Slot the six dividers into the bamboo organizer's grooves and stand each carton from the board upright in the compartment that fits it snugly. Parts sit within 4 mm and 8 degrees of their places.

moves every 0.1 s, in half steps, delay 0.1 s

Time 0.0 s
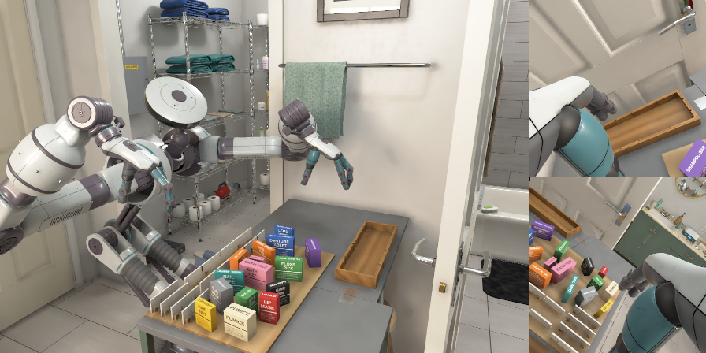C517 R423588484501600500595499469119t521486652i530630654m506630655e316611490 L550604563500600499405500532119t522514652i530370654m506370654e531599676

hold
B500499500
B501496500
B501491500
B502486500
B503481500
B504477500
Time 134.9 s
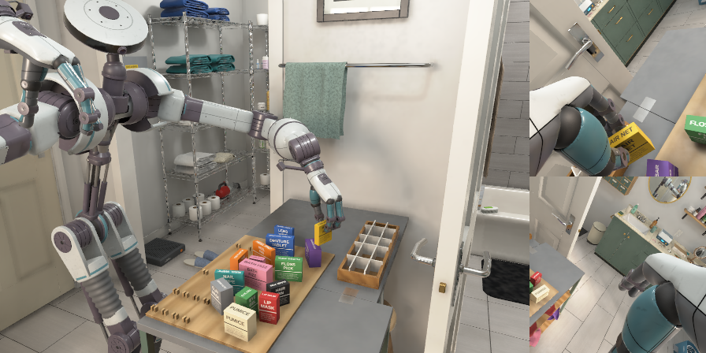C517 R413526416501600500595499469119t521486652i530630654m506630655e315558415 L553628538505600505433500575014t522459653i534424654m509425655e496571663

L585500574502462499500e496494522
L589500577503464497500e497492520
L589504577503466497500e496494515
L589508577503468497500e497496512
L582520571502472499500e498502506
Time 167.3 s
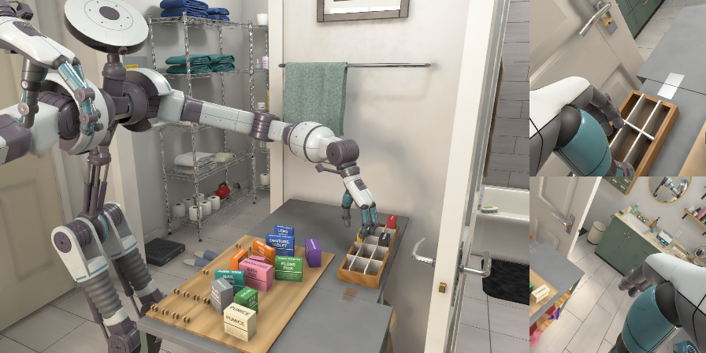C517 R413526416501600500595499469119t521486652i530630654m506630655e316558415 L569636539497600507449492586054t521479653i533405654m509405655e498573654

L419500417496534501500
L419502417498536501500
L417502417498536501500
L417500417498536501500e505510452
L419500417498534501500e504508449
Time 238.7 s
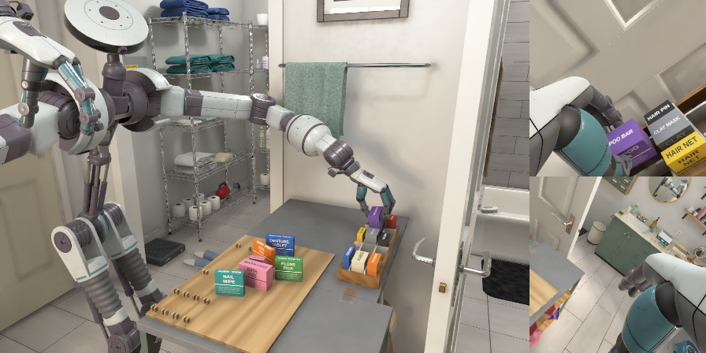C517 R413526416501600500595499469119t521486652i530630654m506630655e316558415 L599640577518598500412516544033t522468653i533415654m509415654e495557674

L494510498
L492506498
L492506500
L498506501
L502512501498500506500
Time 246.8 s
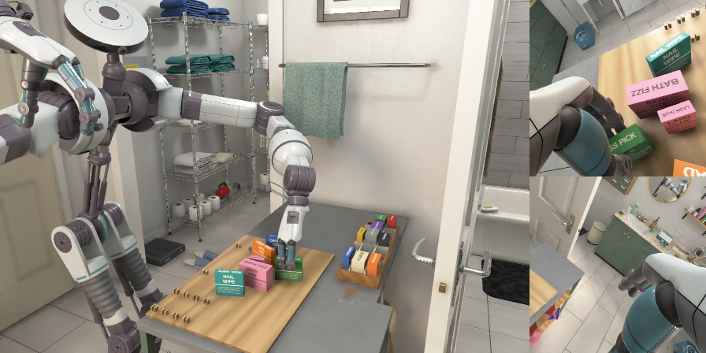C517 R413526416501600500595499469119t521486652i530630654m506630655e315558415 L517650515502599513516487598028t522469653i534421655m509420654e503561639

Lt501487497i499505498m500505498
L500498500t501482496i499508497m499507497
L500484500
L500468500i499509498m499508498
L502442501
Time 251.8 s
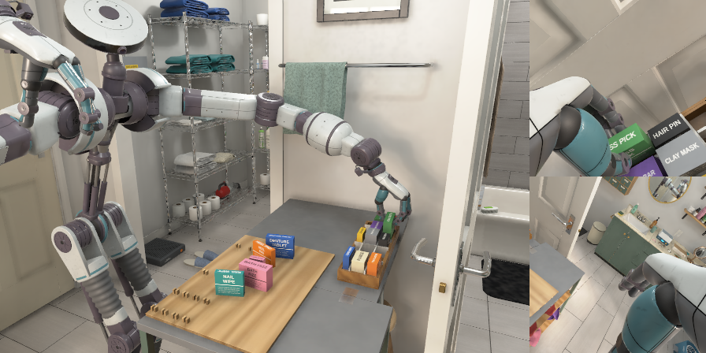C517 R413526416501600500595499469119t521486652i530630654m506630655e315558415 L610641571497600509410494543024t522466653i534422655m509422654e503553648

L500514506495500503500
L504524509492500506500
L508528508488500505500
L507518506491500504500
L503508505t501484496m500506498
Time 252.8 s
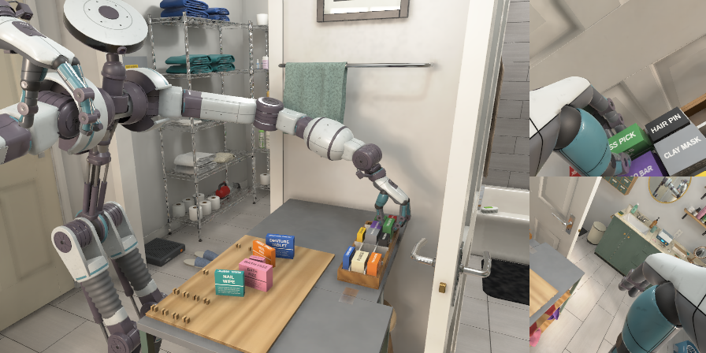C517 R413526416501600500595499469119t521486652i530630654m506630655e315558415 L611646573494600502410493543025t522466653i534421655m509421654e502558648

L500500500t500501500m500499500
Lt500501500
Lt500501500i500499500m500499500
Lt500503500i500497500m500497500
Lt500508500i500491500m500492500
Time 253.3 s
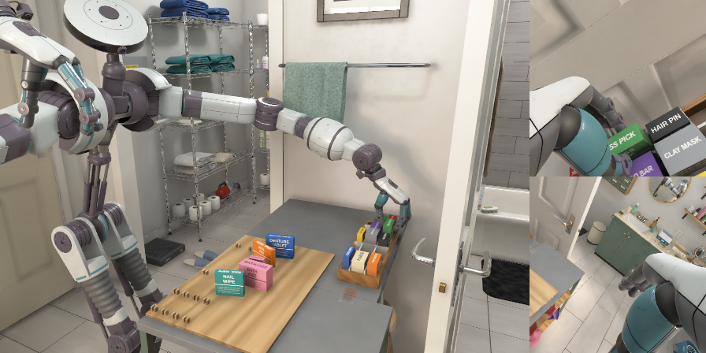C517 R413526416501600500595499469119t521486652i530630654m506630655e315558415 L611646573494600502410493543031t522469653i534418655m509417654e502558648

Lt500512500i500489499m500490500
Lt499513500i500488499m500489500
Lt499510500i500490500m500489500
Lt500505500
Lt500500501
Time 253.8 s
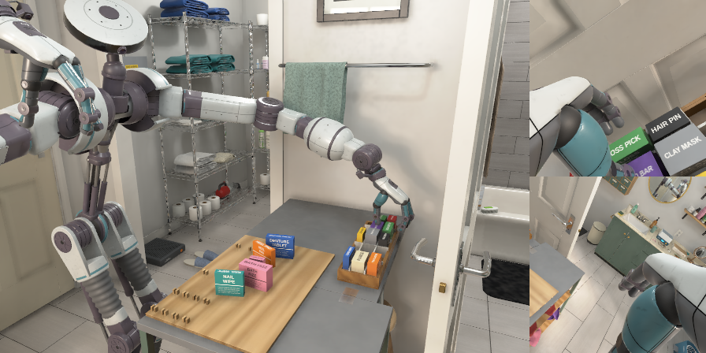C517 R413526416501600500595499469119t521486652i530630654m506630655e315558415 L611646573494600502410494543061t521484653i534402655m509402654e502558648

hold
Lt500499500
hold
L500496500
L497486497
L487474494
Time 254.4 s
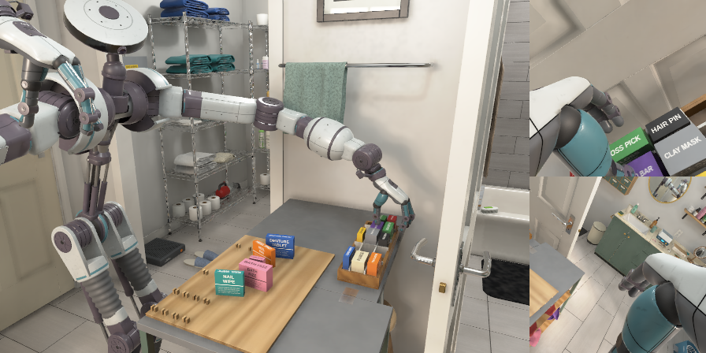C517 R413526416501600500595499469119t521486652i530630654m506630655e315558415 L610645573494600502410494543061t521483653i534402655m509401654e502557649

L459470482
L431474472e496462545
L409482462500498500500
L398488455
L393496452500498500500
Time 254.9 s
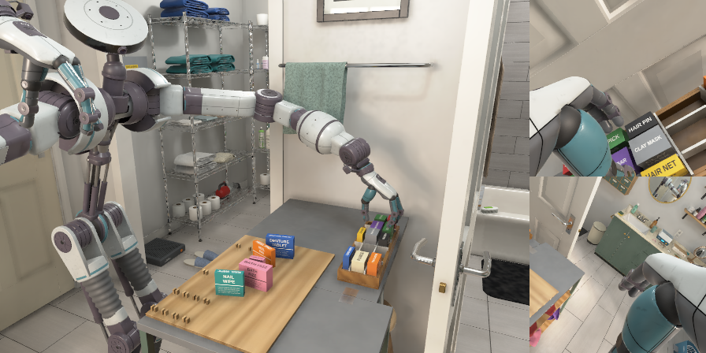C517 R413526416501600500595499469119t521486652i530630654m506630655e315558415 L590639563495600502410495542061t521483653i534402655m509401654e501549659

L393500453e494486528
L393502452498498499500e497490520
L393502452e496494513
L391502453500498500500e496500505
L393500453500498500500e500502500
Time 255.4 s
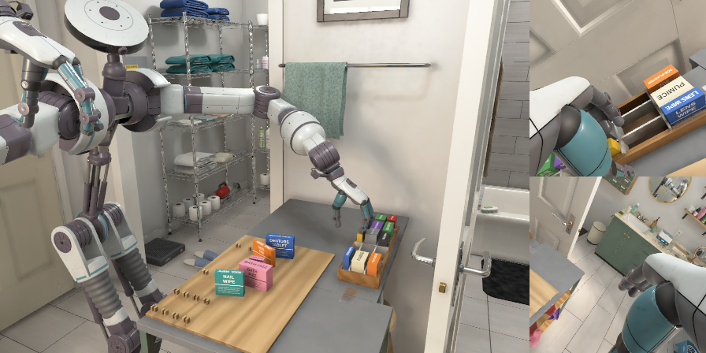C517 R413525416501600500595499469119t521486652i530630654m506630655e315558415 L566639552497600501409497541061t521483653i534402655m509401654e500548664

L393502452e502506494
L393502452500498500500e503508488
L394498450e505506483
L393502452500498500500e507510475
L393502453500498500500e508512471
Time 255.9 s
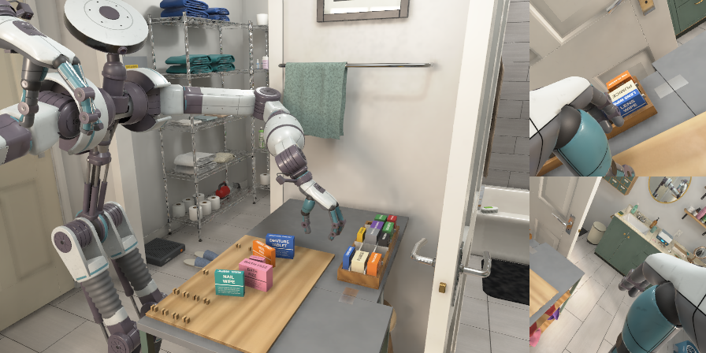C517 R413526416501600500595499469119t521486652i530630654m506630655e316558415 L538639540498600500408498539061t521483653i534402655m509401654e500550661

L395498452499498498500e508512465
L393500452e508514457
L393502453e510516449
L393502452500498500500e510516443
L395506452e509522436
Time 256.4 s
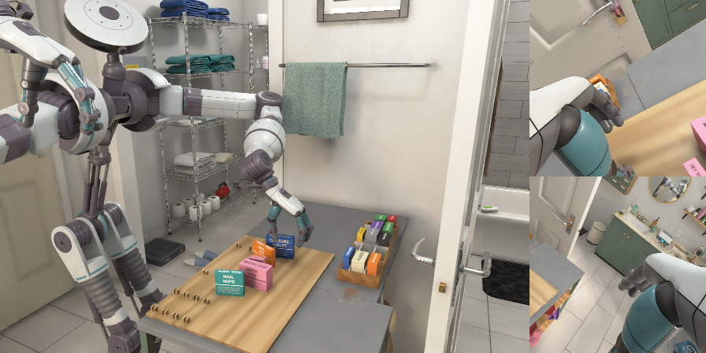C517 R413526416501600500595499469119t521486652i530630654m506630655e316558415 L511639528499600499407499538061t521483653i534402655m509401654e503554650

L405504455e505520437
L417510464500500500500e504522441
L442512476
L468520487
L489512495
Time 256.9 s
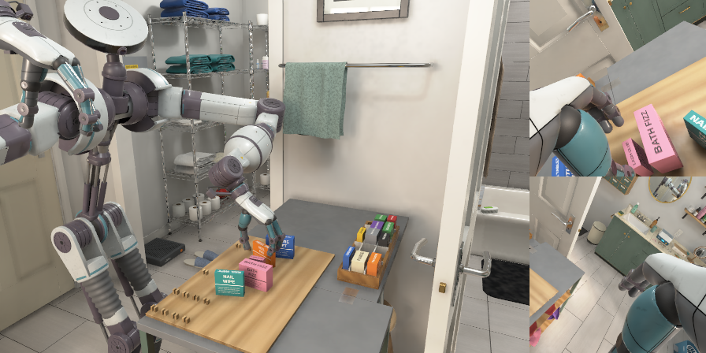C517 R413526416501600500595499469119t521486652i530630654m506630655e316558415 L493642520500600498407500537061t521483653i534402655m509401654e504559638

L496506499
hold
hold
L500506500
L501512498502500501500
L500520500
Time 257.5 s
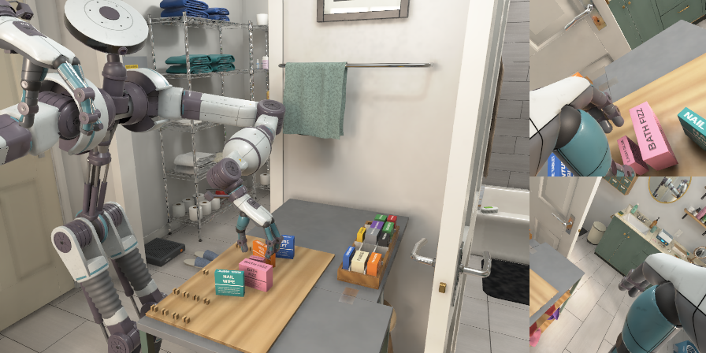C517 R413526416501600500595499469119t521486652i530630654m506630655e316558415 L492644519499600499407499537061t521483653i534402655m509401654e503561637

L500524500
L500530500
L500530500e497514495
L500526500e497510495
L500516500e497506497
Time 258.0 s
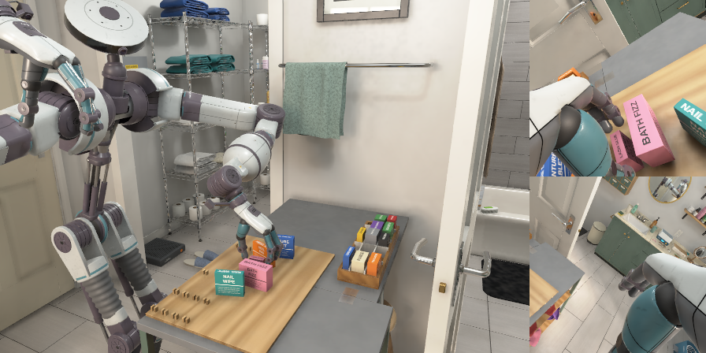C517 R413526416501600500595499469119t521486652i530630654m506630655e316558415 L492650519499600500407499537061t521483653i534402655m509401654e503564636

L498510499
L500504500
hold
hold
hold
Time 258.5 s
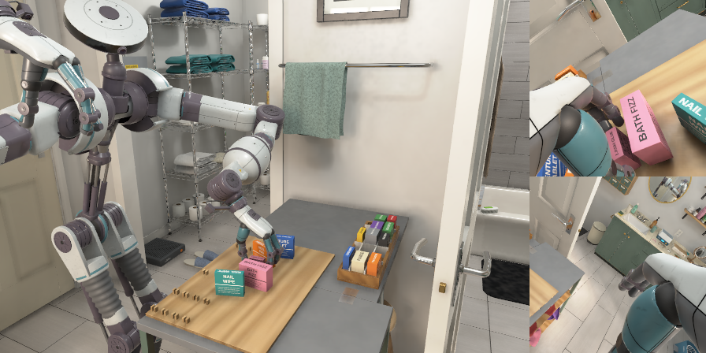C517 R413526416501600500595499469119t521486652i530630654m506630655e315558415 L492652519499600499407499537061t521483653i534402655m509401654e502565636

hold
Lt500496500i500504500m500503500
Lt500495500i500505500m500505500
Lt500495500i500505500m500505500
Lt500496500i500505500m500505500
Lt500496500i500505500m500505500
Li500505500m500505500
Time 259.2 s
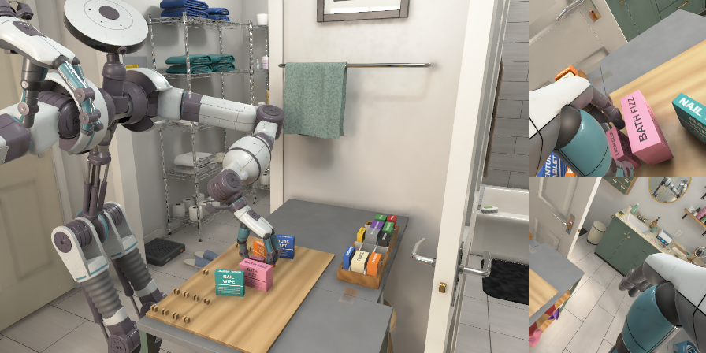C517 R413526416501600500595499469119t521486652i530630654m506630655e315558415 L492652519499600499407499537046t521476653i534410655m509409654e502565636

Lt500496500i500505500m500505500
Lt500501500i499500500m500505500
Lt500497500i499501500m500501500
Lt501491499i499504499m500502499
Lt501485497i500507498m500504498
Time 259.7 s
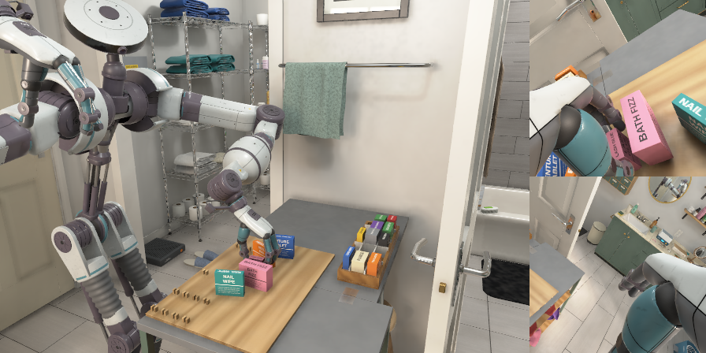C517 R413526416501600500595499469119t521486652i530630654m506630655e315558415 L492652519499600499407499537043t522476653i533412655m509412655e502565636

Lt501486497m499505498
L500492500t501486497i499508498m499507498
L500476500t501486498i499508499
L503452503
L507430506e507456510
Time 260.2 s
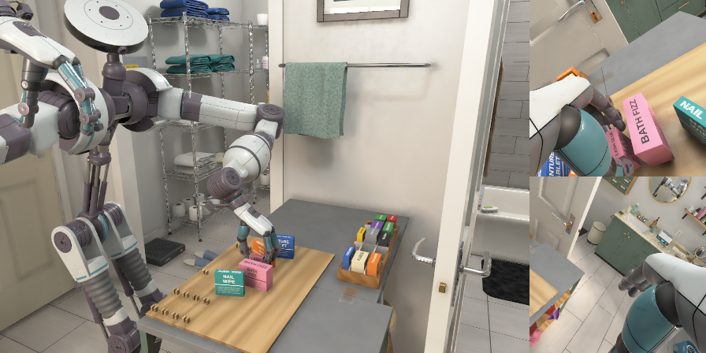C517 R413526416501600500595499469119t521486652i530630654m506630655e315558415 L493645520499600499407499537041t522474653i534413655m509412654e503563637

L526422520500494500500e506448522
L554430538500484500500e503452540
L576448554500474500500e498464553
L588466564500470500500e495476557
L591480567502468501500e493484554
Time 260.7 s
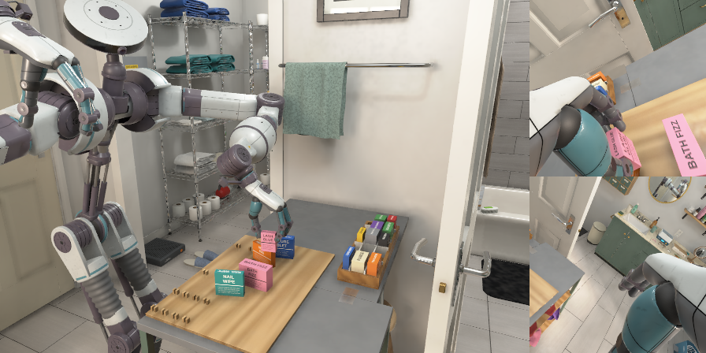C517 R413526416501600500595499469119t521486652i530630654m506630655e315558415 L509631531499600499402500520041t522474653i534413655m508412654e503552648

L591488567502464501500e493492548
L591492567501462498500e493494540
L588498564501462498500e493496533
L586500563502462501500e492498527
L585498561502462501500e494498521
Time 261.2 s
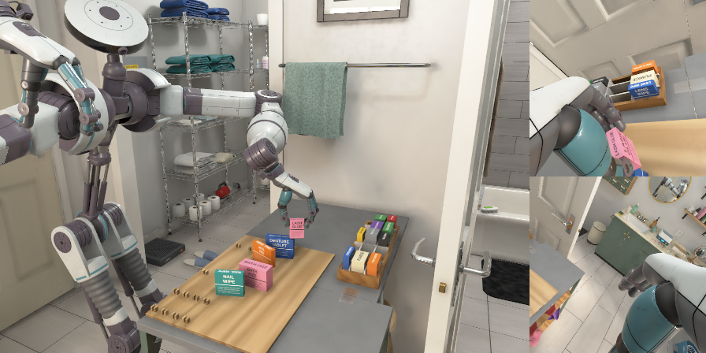C517 R413525416501600500595499469119t521486652i530630654m506630655e315558415 L532630548499600499401499486041t522474653i534413655m508412654e501551658

L583500560501460498500e495500517
L581502560501460498500e497502512
L583498559501462498500e498500508
L581500560502462499500e499502504
L581500560502462499500e500504500
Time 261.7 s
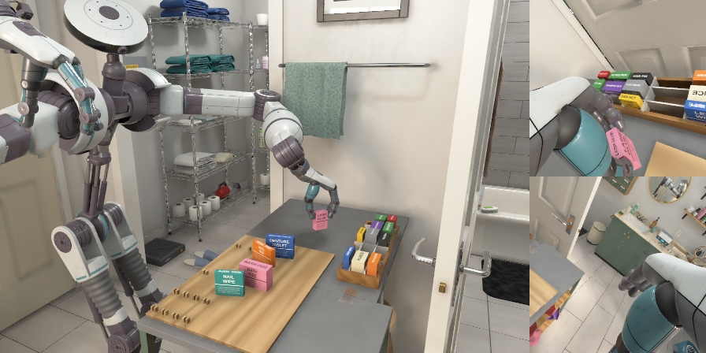C517 R413526416501600500595499469119t521486652i530630654m506630655e315558415 L550630562499600499410499457041t522474653i534413655m508412654e500551661

L583498560501462498500e501502498
L585500561501462498500e502502494
L586500563501462498500e503502490
L588498564501462498500e504502485
L590500565501462498500e505504481
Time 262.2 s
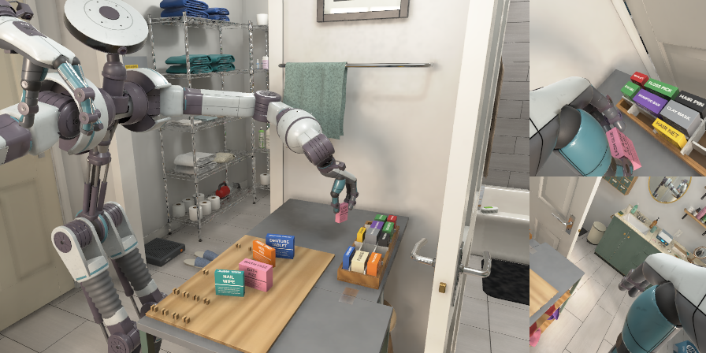C517 R413526416501600500595499469119t521486652i530630654m506630655e315558415 L575630580500600498432498427041t522474653i534413655m508412654e500552660

L589502566502464501500e507506475
L591502567502466499500e506506471
L588502564501470498500e507506469
L580504556501476498500e505506466
L560512544501484498500e504508470
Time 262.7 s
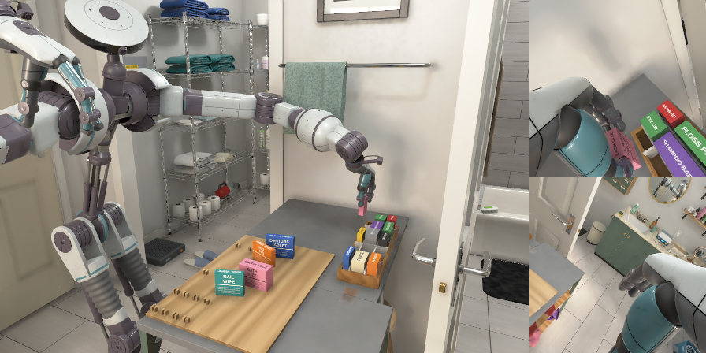C517 R413526416501600500595499469119t521486652i530630654m506630655e316558415 L596631597499600498454498411041t522474653i534413655m508412654e502553652

L537516525501492496500
L517516513
L505510504502500499500
hold
hold
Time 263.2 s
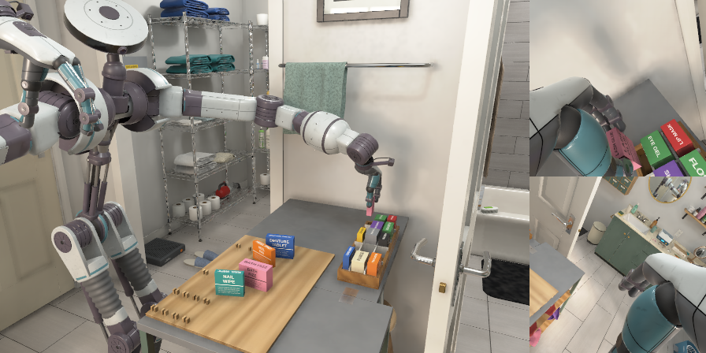C517 R413526416501600500595499469119t521486652i530630654m506630655e315558415 L600633599500600499456499410041t522474653i534413655m508412654e503555649

hold
L500508500499500498500
L502514501
L502524501t500486497i499508498m501506498
L502526499
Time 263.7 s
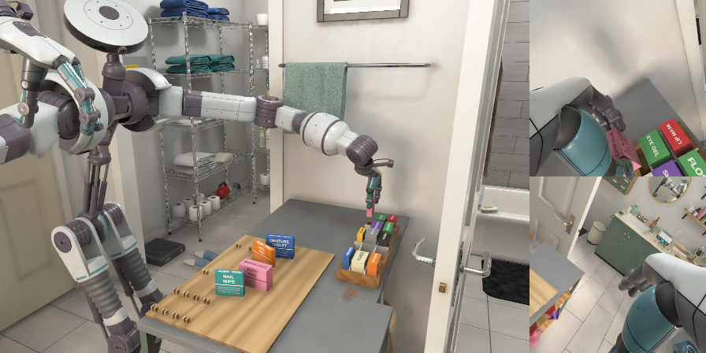C517 R413526416501600500595499469119t521486652i530630654m506630655e315558415 L600637599501600498456499410041t521474653i534413654m509412654e502556649

L501530498
L500528500
L500524500
L499518502
L500512500
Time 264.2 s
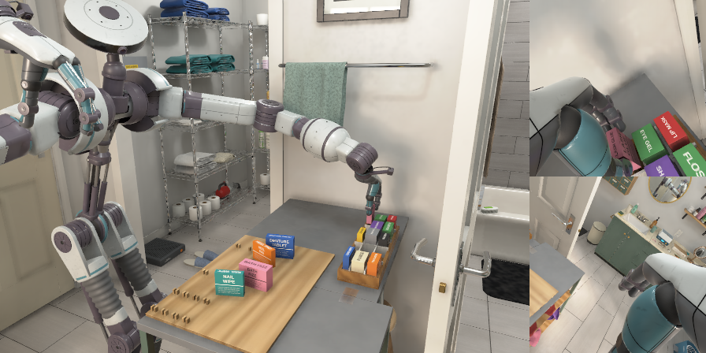C517 R413526416501600500595499469119t521486652i530630654m506630655e315558415 L600643599501600498456499410041t521474653i534413654m510412654e502560647

L501506498
L502504494
L502506494
L502510494
L501514496
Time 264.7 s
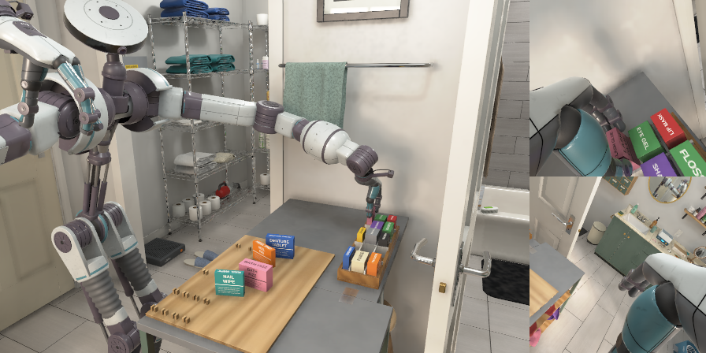C517 R413526416501600500595499469119t521486652i530630654m506630655e315558415 L601645598501600498456499410041t521474653i534413654m510412654e502561646

L500526500
L499538504e499512496
L499538504t502485498m500506499e499512496
L499526502e499510498
L500510500
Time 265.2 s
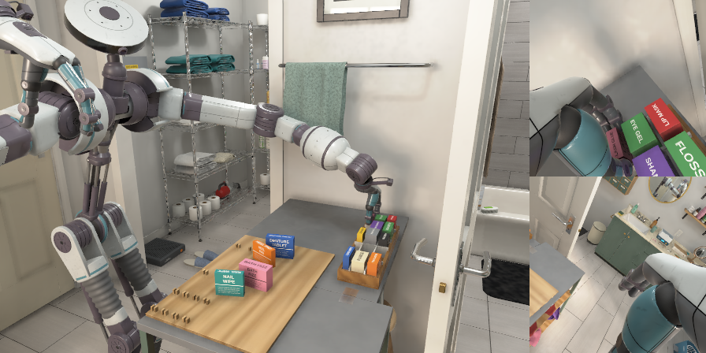C517 R413526416501600500595499469119t521486652i530630654m506630655e316558415 L601652598501600498456499410041t521474653i534413654m510412654e502564644

hold
hold
L500502500
hold
Lt501491498i499505499m500504499
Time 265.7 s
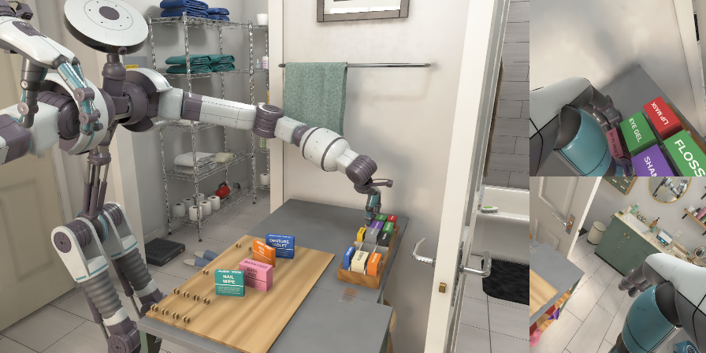C517 R413526416501600500595499469119t521486652i530630654m506630655e316558415 L600652598501600499456499410041t521474653i534413654m510412654e502564644

Lt500499500i500501500m500501500
Lt500501500i500499500m500499500
hold
Lt501500500i500499500m500499500
Lt500501500i500499500m500499500
Lt500504500i500495500m500496500
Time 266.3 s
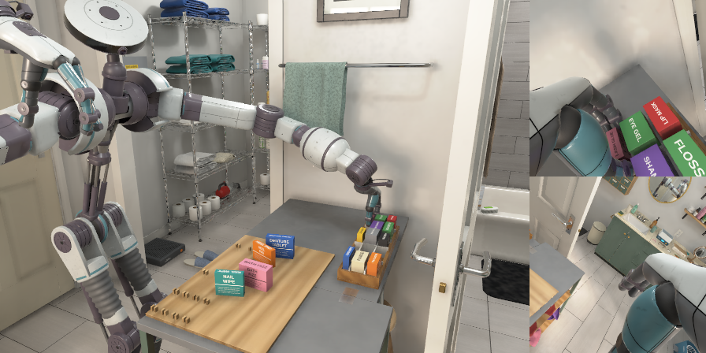C517 R413526416501600500595499469119t521486652i530630654m506630655e316558415 L600653598501600499456499410046t521477653i534411654m510410655e502564644

Lt500506500i500492500m500493500
Lt500503500i499492500
Li500497500m499498500
L500494500t500499500
L500478500i500501500
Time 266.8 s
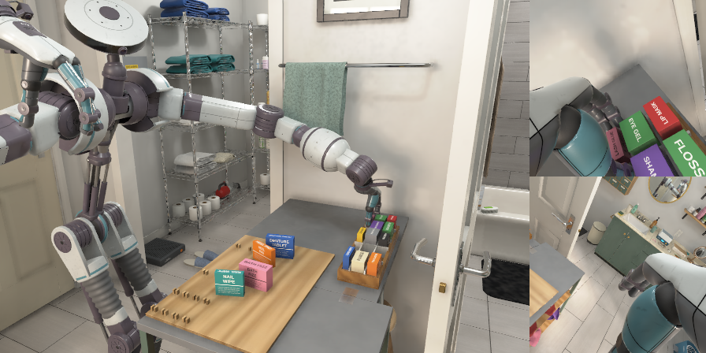C517 R413526416501600500595499469119t521486652i530630654m506630655e316558415 L600652598501600498456499410057t521481653i534403654m509404655e502564644

L498456499
L495430496500502500500
L480422484500508500500e502456532
L451432461500522500500e498458545
L423458441502534501500e494468552
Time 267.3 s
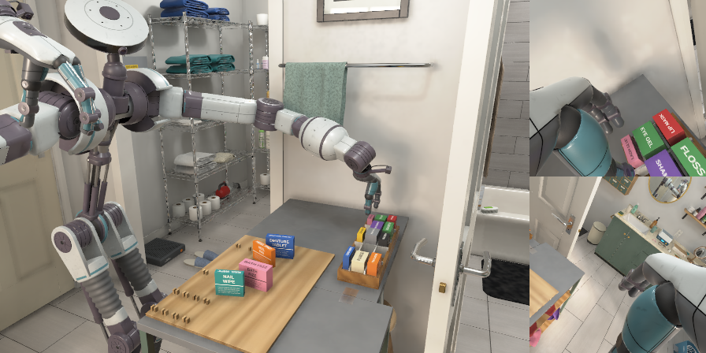C517 R413525416501600500595499469119t521486652i530630654m506630655e315558415 L596637595502600498450500413056t521480653i534404654m509404655e502556652

L407478431502544501500e492482550
L406492428502548501500e490486543
L406496428502552501500e490488537
L404502426502556501500e491490531
L403504425502560501500e494494529
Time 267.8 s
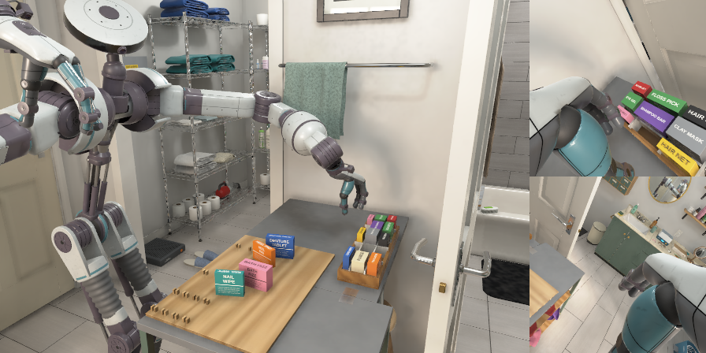C517 R413526416501600500595499469119t521486652i530630654m506630655e315558415 L570633575503600501415503447056t521480653i534404654m509404655e500552662

L404502428500562500500e492494527
L406502428500564500500e493494525
L406500428500566500500e494492521
L405504430500566500500e495496519
L407502431498566499500e493496517
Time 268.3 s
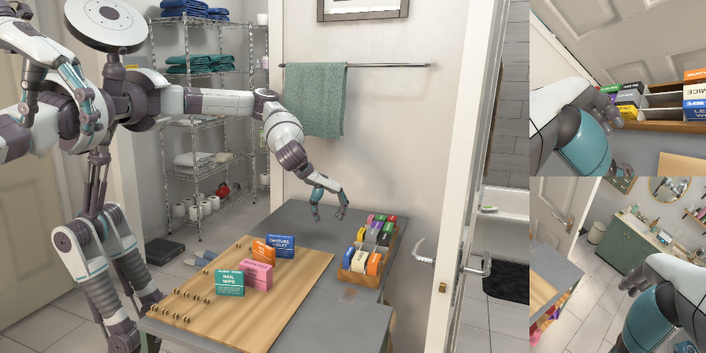C517 R413526416501600500595499469119t521486652i530630654m506630655e316558415 L548633558505600500400505495056t521480653i534404654m509404655e498550667

L410502429496566499500e494496513
L408504429496568499500e498496508
L407506431498568499500e499498504
L409502431498568499500e501496498
L410500429496568499500e505492491
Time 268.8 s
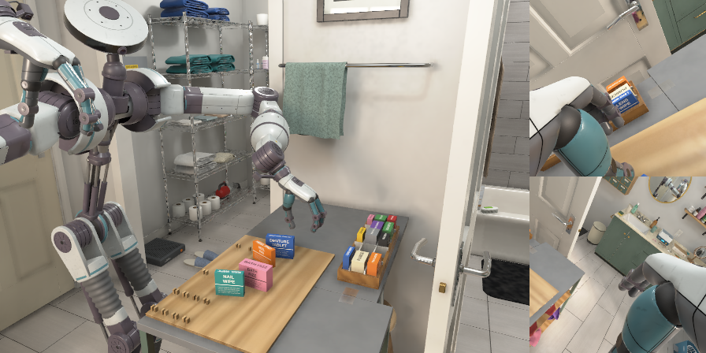C517 R413525416501600500595499469119t521486652i530630654m506630655e315558415 L526633540507600496414508551056t521480653i534404654m509404655e498549668

L408504429496568499500e507490483
L408502429496566501500e509488474
L408498427496564501500e513480462
L404506428496564501500e516478450
L406502426496562501500e517470438
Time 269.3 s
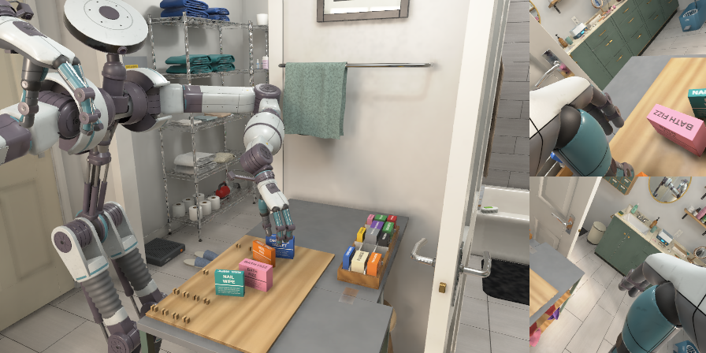C517 R413526416501600500595499469119t521486652i530630654m506630655e315558415 L499634520505599490461511591056t521480653i534404654m509404655e501545660

L406500426495558503500e517462426
L406504426495554503500e516458411
L406506426496552501500e515456400
L412510428498546501500
L419516434498540501500
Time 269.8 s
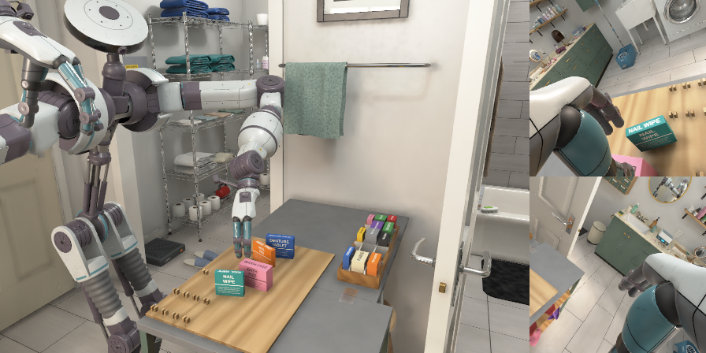C517 R413526416501600500595499469119t521486652i530630654m506630655e316558415 L478635504500599486501514599056t521480653i534404654m509404655e505535637

L436522447498530501500
L461528468
L483528487499504502500
L496516499
hold
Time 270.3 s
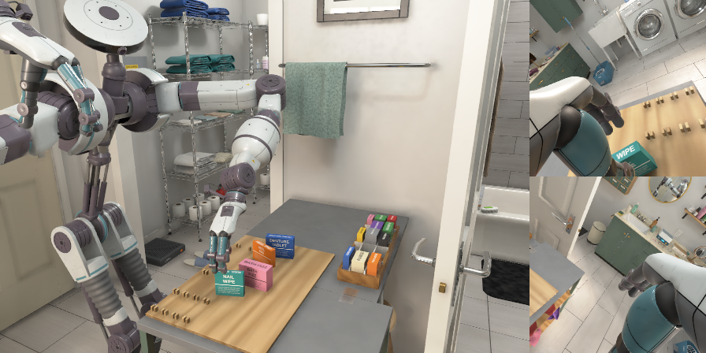C517 R413526416501600500595499469119t521486652i530630654m506630655e316558415 L469640496498599486514515598056t521480653i534404654m509404655e505536625

hold
hold
hold
L498506499t500499500i500501500m500501500
L496514499501500502500t500495500i500504500m500505500
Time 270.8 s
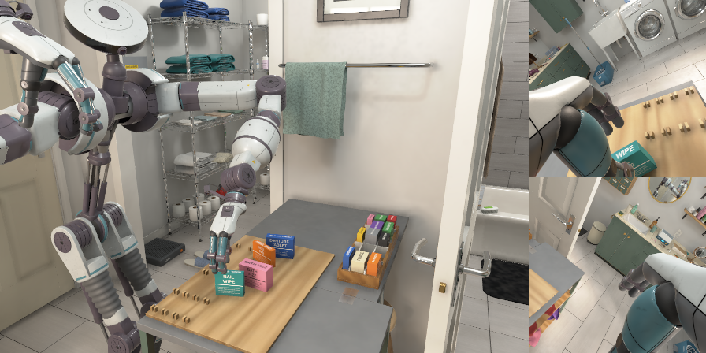C517 R413526416501600500595499469119t521486652i530630654m506630655e316558415 L468641496497599486514515598054t521480653i534404654m509405655e505537625

L496528499t500492500i500508500m500508500
L498534499500500500500t500490500i500510500m500505500
L499532502t500496500i500505500m500505500
L502520501t500496500i500504500m500504500
Lt500498499i500501500m500502499
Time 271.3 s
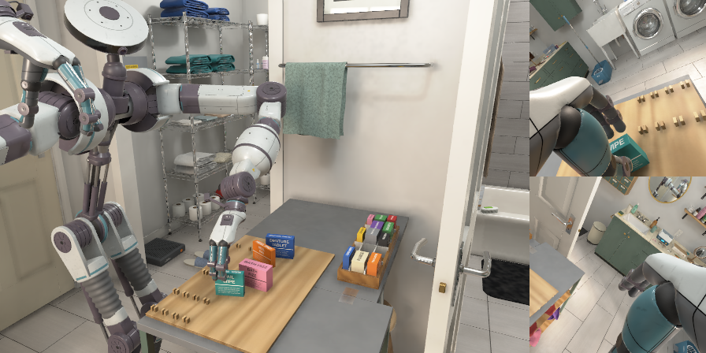C517 R413526416501600500595499469119t521486652i530630654m506630655e316558415 L468647496497599486514514598035t521470653i534415654m509414655e505543625

L498504499t500499500m500501500
Lt500499500m500501500
Lt500495499i500502499m500503499
Lt500499500i500501500m500501500
Lt500501500
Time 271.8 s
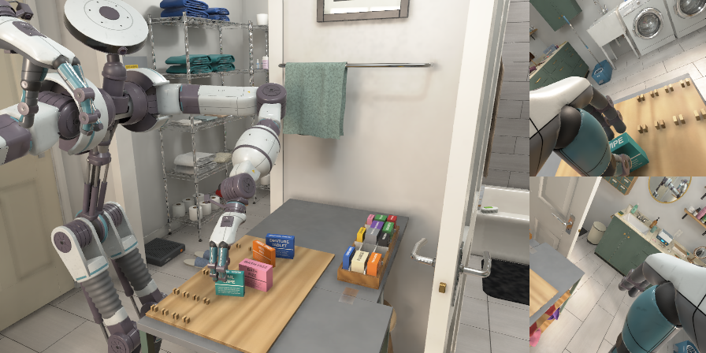C517 R413526416501600500595499469119t521486652i530630654m506630655e316558415 L468648496497599486514514598031t521467653i534416654m509416654e505544625

Lt500499501i500501501m500502501
Lt500496500i500504500m500505500
Lt500495500i500505500m500505500
Lt500495500i500505500m500505500
Lt500496500i500505500m500505500
Lt500496500i500505500m500505500
